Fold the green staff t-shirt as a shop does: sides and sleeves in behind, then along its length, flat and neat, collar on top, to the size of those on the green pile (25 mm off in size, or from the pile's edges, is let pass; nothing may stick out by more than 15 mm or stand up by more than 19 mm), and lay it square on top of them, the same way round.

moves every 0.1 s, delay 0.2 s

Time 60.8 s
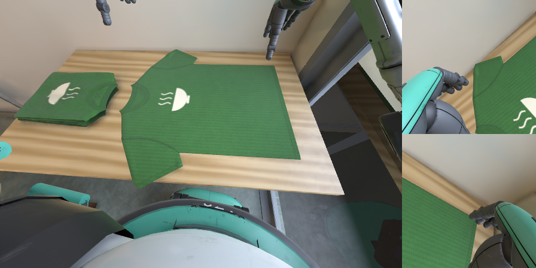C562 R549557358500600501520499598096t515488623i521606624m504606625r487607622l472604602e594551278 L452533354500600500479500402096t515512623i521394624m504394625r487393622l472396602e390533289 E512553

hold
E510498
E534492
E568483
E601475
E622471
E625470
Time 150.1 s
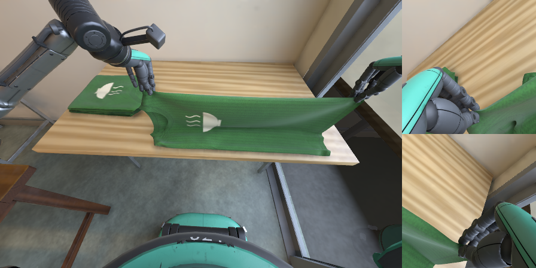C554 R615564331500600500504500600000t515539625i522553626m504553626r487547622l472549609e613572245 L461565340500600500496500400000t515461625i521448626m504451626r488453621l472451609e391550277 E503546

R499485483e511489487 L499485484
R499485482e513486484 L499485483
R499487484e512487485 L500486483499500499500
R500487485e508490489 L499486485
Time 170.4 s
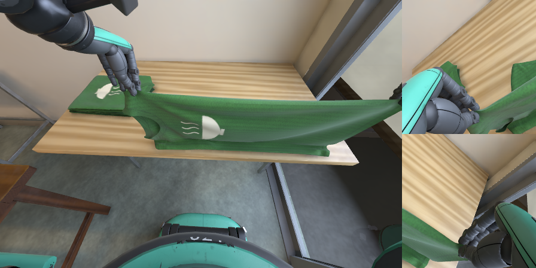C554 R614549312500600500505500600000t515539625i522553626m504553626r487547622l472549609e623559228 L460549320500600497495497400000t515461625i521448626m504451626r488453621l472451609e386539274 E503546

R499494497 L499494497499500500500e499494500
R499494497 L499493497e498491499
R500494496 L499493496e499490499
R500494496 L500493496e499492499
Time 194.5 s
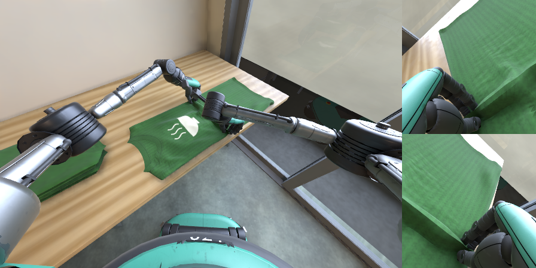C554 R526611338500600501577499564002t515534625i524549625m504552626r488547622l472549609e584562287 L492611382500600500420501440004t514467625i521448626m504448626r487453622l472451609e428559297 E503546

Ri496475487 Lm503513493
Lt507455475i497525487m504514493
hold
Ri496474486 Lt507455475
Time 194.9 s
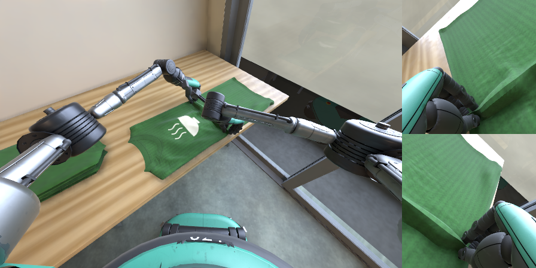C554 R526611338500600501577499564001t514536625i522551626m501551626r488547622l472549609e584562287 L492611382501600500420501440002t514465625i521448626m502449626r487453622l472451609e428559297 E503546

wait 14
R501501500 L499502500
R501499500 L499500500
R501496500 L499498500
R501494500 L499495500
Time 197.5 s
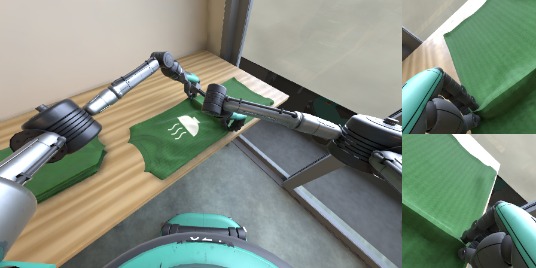C554 R526603337500600501577499564000t515536625i522551626m501551626r488547622l472549609e585558288 L491604382500600500420500440002t515465625i522448626m504448626r487453622l472451609e426557297 E503546

R498485499500499500500e501487504 L499485499
R498485498e502487504 L499486499500501500500
R498485498e502484505 L498485499
R498484499e501481505 L498483499
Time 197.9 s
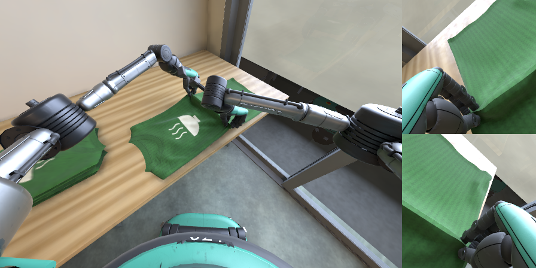C554 R525598337500600501576499565000t515536625i522551626m501551626r488547622l472549609e585552290 L490598381500600500420500441002t515465625i522448626m504448626r487453622l472451609e424554298 E503546

R498483499499499500500e501478505 L498482498
R498482498e501478504 L498483498500501500500
R498482498e501478504 L498483497
R497482498e500477504 L497481498
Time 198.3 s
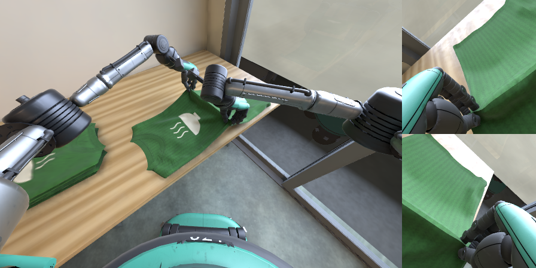C554 R524591336500600500575500566000t515536625i522551626m501551626r488547622l472549609e585544292 L489592381500600500419500441002t515465625i522448626m504448626r487453622l472451609e423552298 E503546

R497482497e500477503 L497482498
R497481497500499500500e499476502 L497481498
R497481497e500476501 L497481497500501500500
R497481497e498476501 L496481497
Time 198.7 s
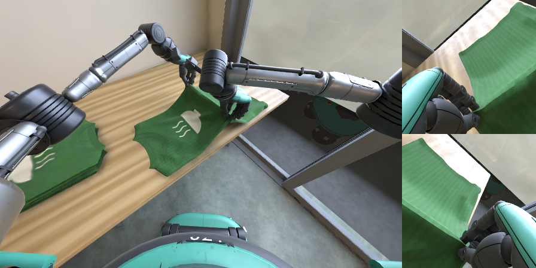C554 R523584335500600500575500566000t515536625i522551626m501551626r488547622l472549609e585535293 L488584380500600500419500442002t515465625i522448626m504448626r487453622l472451609e421549298 E503546

R496481498e497476501 L497482497
R496481498e497475500 L497482497
R497482497e497476499 L497482497
R497482497500499500500e499475497 L496481498499501500500
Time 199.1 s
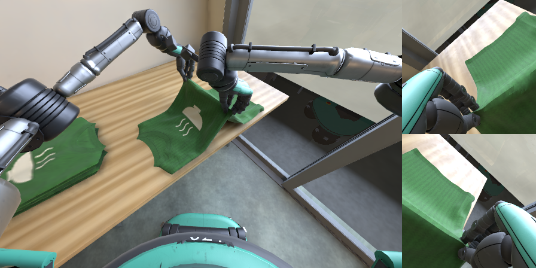C554 R522576334500600500575500566000t515536625i522551626m501551626r488547622l472549609e584525293 L487577379500600500418500442002t515465625i522448626m504448626r487453622l472451609e420546298 E503546

R497483497e497476497 L497482497
R497483497e498476496 L497483497
R497484497e498479496 L497485497
R497485498e496483497 L497485497
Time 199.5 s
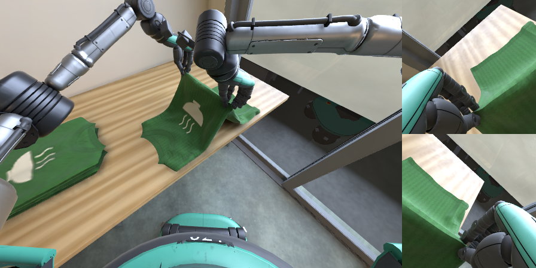C554 R520569333500600500574500567000t515536625i522551626m501551626r488547622l472549609e583515292 L485569378500600500418500443002t515465625i522448626m504448626r487453622l472451609e419543299 E503546

R497485498e497485496 L497485498
R497486498e499486496 L498486498
R498488497e498489497 L498489497
R498491498e498490497 L498491498500501500500
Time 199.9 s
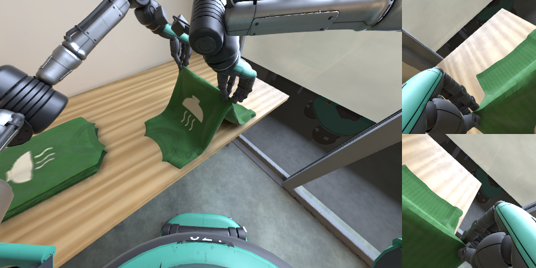C554 R519564332500600500574500567000t515536625i522551626m501551626r488547622l472549609e582509291 L484564377500600500418500443002t515465625i522448626m504448626r487453622l472451609e418541299 E503546

R498494499500499500500e499491497 L498493500
R499498500e501498499 L499498500
R500498500e500500500
Re501501500
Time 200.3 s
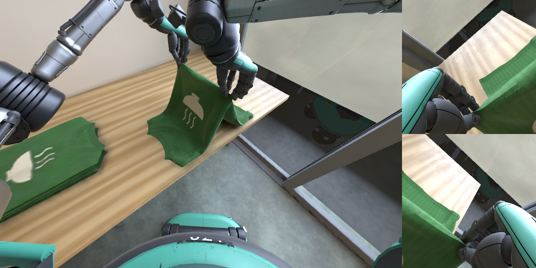C554 R519561332500600500574500568000t515536625i522551626m501551626r488547622l472549609e581505290 L483561376500600500417500444002t515465625i522448626m504448626r487453622l472451609e418540299 E503546

hold
hold
hold
hold
hold
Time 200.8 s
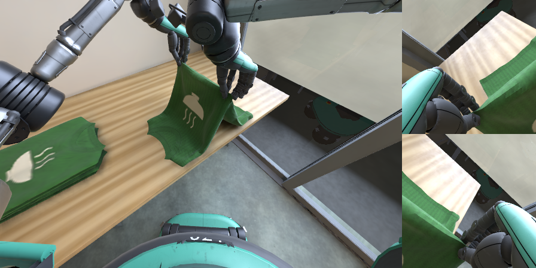C554 R519561332500600500574500568000t515536625i522551626m501551626r488547622l472549609e581505290 L483561376500600500417500444002t515465625i522448626m504448626r487453622l472451609e418540299 E503546

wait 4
R500498499 L500498499
R500494499e501503501 L500494499e503499499
R500488499e502504501 L500487499501500500500e506496498
R500483499501500501500e501500500 L501481499e508489496
R500479499e501495498 L501478498e509483496
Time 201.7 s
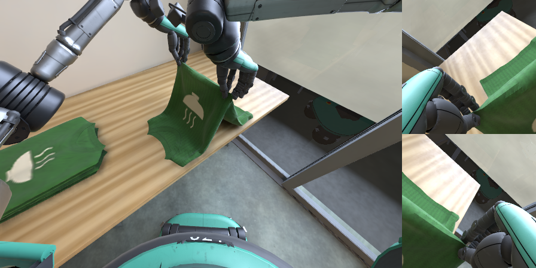C554 R519560332500600500574500568000t515536625i522551626m501551626r488547622l472549609e581507290 L483561377500600500417500444002t515465625i522448626m504448626r487453622l472451609e419540299 E503546

R500474499e499492498 L500474498e510479496
R500472499e498490497 L499472499e510477496
R500474499e498488497 L500473500e509477496
R500478500e498487497 L500479500e507479496
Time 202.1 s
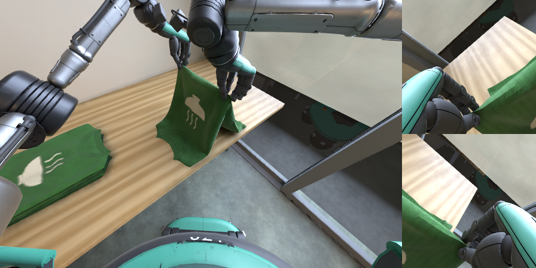C552 R519560336500600501574500567000t515536625i522551626m501551626r488547622l472549609e582514293 L484560380500600501417501444002t515465625i522448626m504448626r487453622l472451609e423542301 E503546

R500480500e498487497 L500480500e507480496
R500480500e498487497 L500480500e506479496
R500479499e498487497 L500479500e506478496
R500479500e498486497 L500480500e506479496
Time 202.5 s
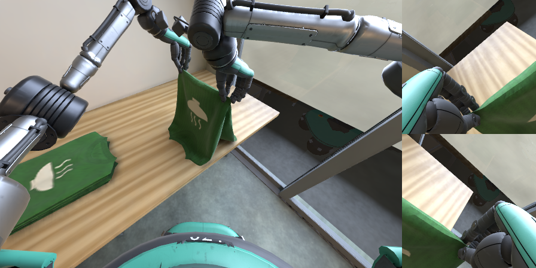C550 R519561339500600501574500567000t515536625i522551626m501551626r488547622l472549609e581518295 L484561384500600501417501444002t515465625i522448626m504448626r487453622l472451609e426542303 E503546

R500480500e498486497 L500480500e506479497
R500482500e498487498 L500481500e505480497
R500482500e498487498 L500482500e505481497
R500480500e498485498 L501480499e506480497
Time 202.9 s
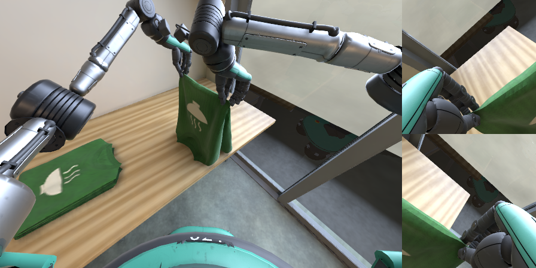C548 R519562342500600501574500568000t515536625i522551626m501551626r488547622l472549609e581522297 L484562387500600501417501444002t515465625i522448626m504448626r487453622l472451609e429543305 E503546

R500478500e498481497 L500479499e506478497
R500477499e498478497 L500477500e505476497
R500479499e499480498 L500480500e505478498
R500481500e499482498 L500480500e505479498
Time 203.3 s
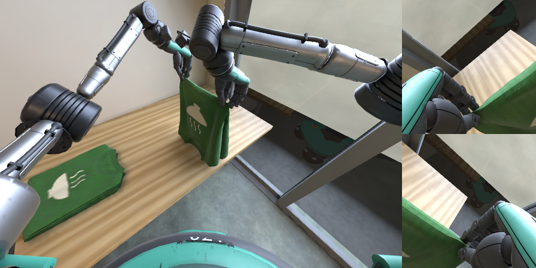C547 R519563344500600501574500568000t515536625i522551626m501551626r488547622l472549609e580524298 L484563389500600501417501444002t515465625i522448626m504448626r487453622l472451609e431544306 E503546

R500479501e498480498 L500479500e506479498
R500477500e499478498 L500478500e506477498
R500480499e499478498 L500481499499500500500e505479498
R501486499e499482499 L500486499e504483498
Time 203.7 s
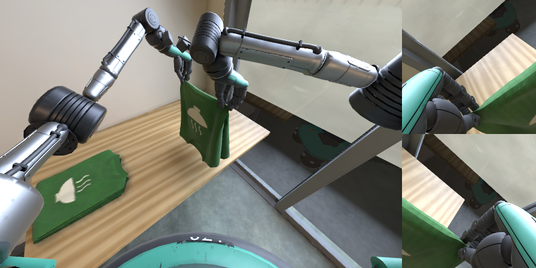C546 R519564346500600501574500567000t515536625i522551626m501551626r488547622l472549609e580525299 L484564391500600501417501444002t515465625i522448626m504448626r487453622l472451609e433545307 E503546

R501491500e499489500 L500491500e505491498
R500496500499500500500e499494500
Re500500500
L500500500
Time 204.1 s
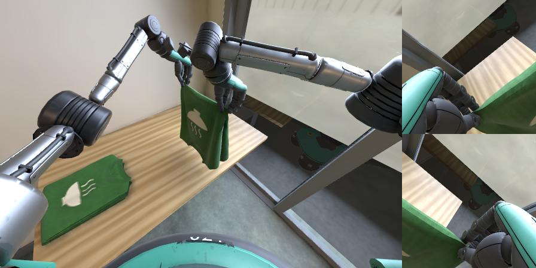C546 R520566347500600501574500567000t515536625i522551626m501551626r488547622l472549609e580528300 L484567392500600500417500444002t515465625i522448626m504448626r487453622l472451609e435548308 E503546

hold
hold
hold
hold
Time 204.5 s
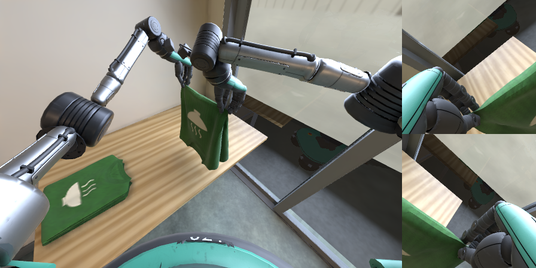C546 R519566347500600500574500567000t515536625i522551626m501551626r488547622l472549609e580528300 L484567392500600500417500444002t515465625i522448626m504448626r487453622l472451609e435548307 E503546

hold
hold
hold
hold
hold
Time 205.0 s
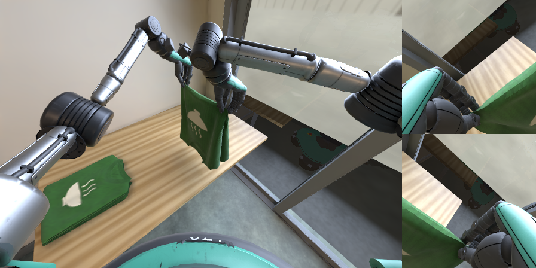C546 R519566347500600500574500568000t515536625i522551626m501551626r488547622l472549609e580528300 L484567392500600500417500444002t515465625i522448626m504448626r487453622l472451609e435548307 E503546

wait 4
R503499501501499500500 L500499499500498500500
R505499502501497500500e506493497 L500499498500497501500
R507499502500496500500 L501499497500496501500
R508499502500496500500 L501499496501496500500
R509498503500495500500 L501498496500495500500
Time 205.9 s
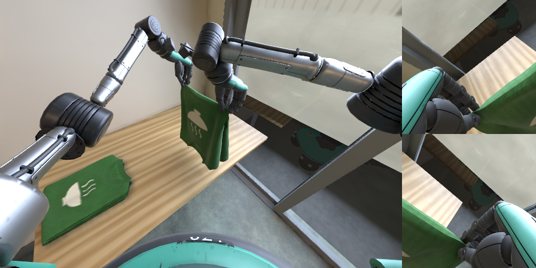C546 R521566348500600501572499569000t515536625i522551626m501551626r488547622l472549609e582526299 L484566391500600500419500441002t515465625i522448626m504448626r487453622l472451609e435549307 E503546

R509498504500494500500 L501499496500494500500
R509499504500494500500 L501499496500494500500
R510499504500494500500 L501500495500494500500
R511499504500494500500 L502499495500493500500
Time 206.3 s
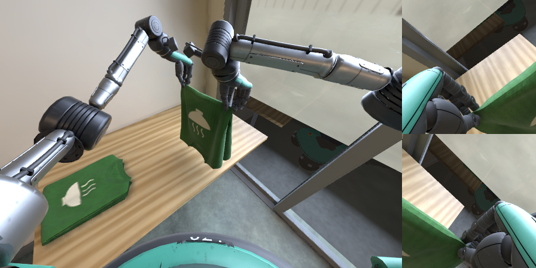C546 R524565349500600500567500574000t515536625i522551626m501551626r488547622l472549609e586526297 L485566390500600500424500435002t515465625i522448626m504448626r487453622l472451609e432551306 E503546

R512499504500493500500 L502499494500493500500
R512499504500493500500 L502499494500493500500
R512499505500492500500 L502499493500492500500
R512499505501492500500 L503499493500492500500
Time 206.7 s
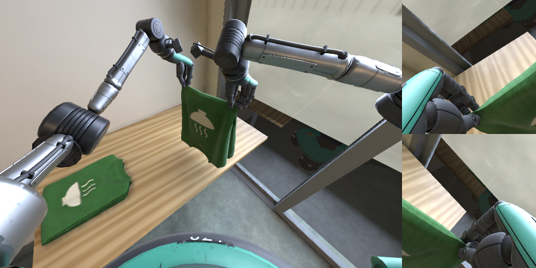C546 R529565351500600500560500580000t515536625i522552626m501551626r488547622l472549609e592526294 L485566388500600500430500429002t514465625i522448626m504448626r487453622l472451609e431554305 E503546

R513499505501492500500 L503499492500492500500
R513499505500491500500 L504499492500492500500
R514499506500491500500m504487493 L504499491500491500500
R514500506500491500500 L504500490500491500500
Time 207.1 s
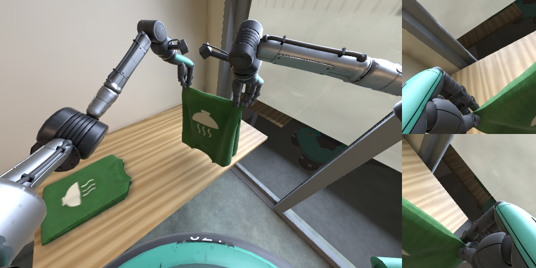C546 R534565353500600501550499587000t515536625i522552626m501551626r488547622l472549609e597527291 L487566385500600501439501421002t514465625i522449626m504448626r487453622l472451609e429556304 E503546

R514500506500491501500 L505499490500491500500
R514500506500491500500e515499488 L506499489499490500500
R514499506500491500500 L506499489499490501500
R514498506500490500500 L507499488500490501500
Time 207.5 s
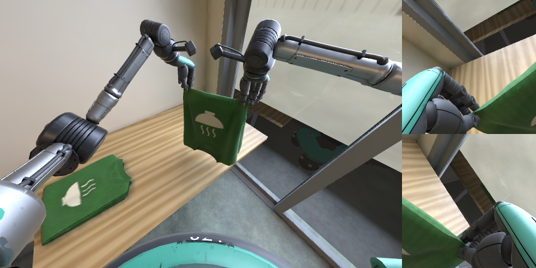C546 R539565356500600501538499592000t516536625i522552626m501551626r488547622l472549609e603528287 L488566381500600501449501414002t514465625i522449626m504448626r487453622l472451609e428558303 E503546

R514500505500490500500 L507501488500490500500
R514500506500490500500 L508499487500490500500
R514499506500490500500 L508499487500490500500
R514499507500489500500 L508499486500490500500
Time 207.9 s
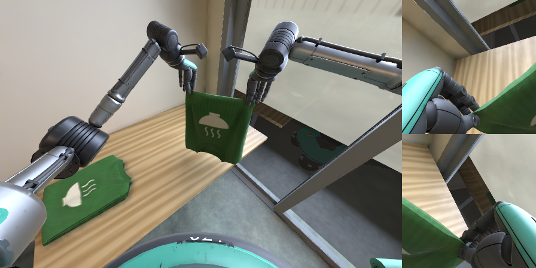C546 R545566359500600501525499597000t516536625i522552626m501551626r488547622l472549609e608529282 L491567377500600501463500407002t513465625i522449626m504448626r487453622l472451609e429561302 E503546

R513499506500489501500 L509500486500490500500
R513499506500489501500 L509499486499489500500
R513499506500489500500 L510499485499489500500
R513500506501489500500 L511499485500489500500
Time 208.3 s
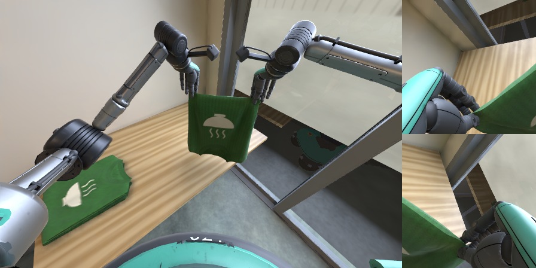C546 R551566361500600500510500599000t516536625i522552626m501551626r488547622l472549609e611530278 L495567371500600501476501403002t513465625i522449626m504448626r487453622l472451609e431562302 E503546

R512500506500490500500 L511500485500489501500
R512499505500490500500 L511500485500490500500
R511499505500489500500 L512499484500490500500
R511499505500489500500 L513499483500489500500
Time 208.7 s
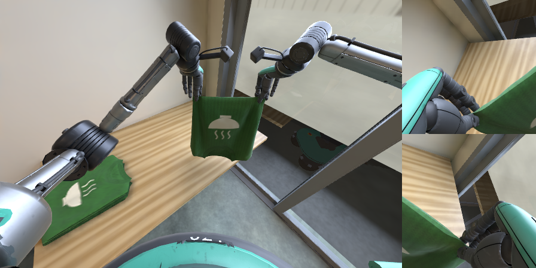C546 R556566364500600500495500600000t516537625i522552626m501551626r488547622l472549609e614531276 L499567365500600500492500400002t513465625i522449626m504448627r487453622l472451609e434563303 E503546

R511499505500489500500 L514499483500489500500e510495504
R511499504500489500500 L514499484500490500500e507490506
R511500503500489501500e503499495 L514499484500490500500e507487506
R511499503500490501500 L515499483499490500500e510486506
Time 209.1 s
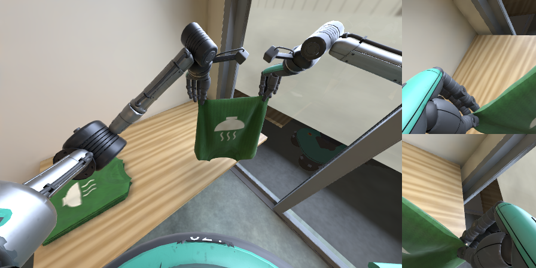C546 R560566366500600500479500598000t517537625i522552626m501551626r488547622l472549609e615532274 L504567358500600501507501400002t512465625i522449626m504448627r487453622l472451609e438562304 E503546

R510498503501490500500 L515499483499490500500e509484506
R509500502500490500500 L516500483500490500500e505476508
R509500502500490500500 L516498483500490500500e503467509
R509499502500490500500 L515498483500490500500e503464508
